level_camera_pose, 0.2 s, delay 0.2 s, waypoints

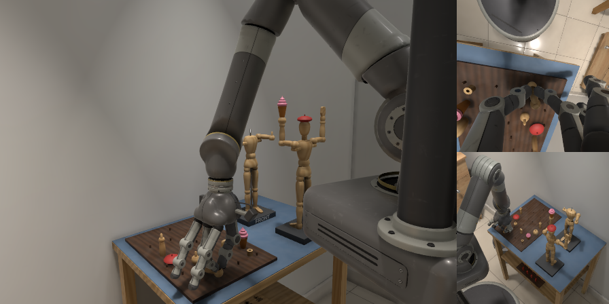R -36 396 680, -6 100 -6, -67 -9 -74, 1, tips 0 -14 176, 30 104 172, 0 11 178, -30 104 172. Camera 454, -1 19 98, 100 3 0
R491599420494600494433491426001t500500500i500500500m500500500r500500500

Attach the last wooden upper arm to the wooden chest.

R490590422494600494427491432000t500509496i500494503m500485493r500493504
